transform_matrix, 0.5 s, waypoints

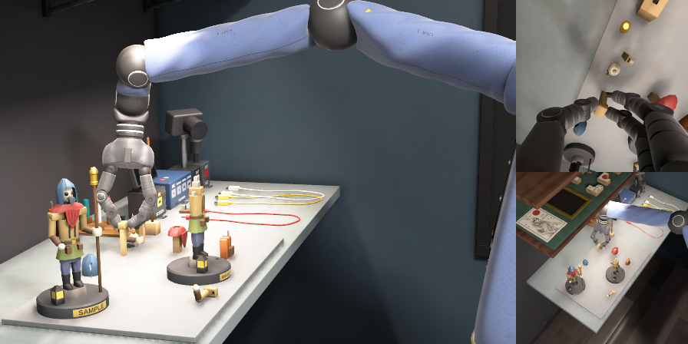R 1020 -75 87, -7 24 -97, -77 -63 -10, 15, tips 0 -17 177, 15 25 178, -15 16 176. Base. Camera -194 1239 548, 54 -82 -20, -84 -55 -2
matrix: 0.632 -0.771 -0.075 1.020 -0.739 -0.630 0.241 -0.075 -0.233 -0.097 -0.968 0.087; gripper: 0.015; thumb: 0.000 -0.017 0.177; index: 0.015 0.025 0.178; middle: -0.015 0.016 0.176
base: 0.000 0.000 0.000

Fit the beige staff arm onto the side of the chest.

matrix: 0.631 -0.772 -0.076 1.020 -0.740 -0.628 0.241 -0.075 -0.233 -0.096 -0.968 0.099; gripper: 0.000; thumb: 0.000 -0.007 0.174; middle: -0.015 0.007 0.174
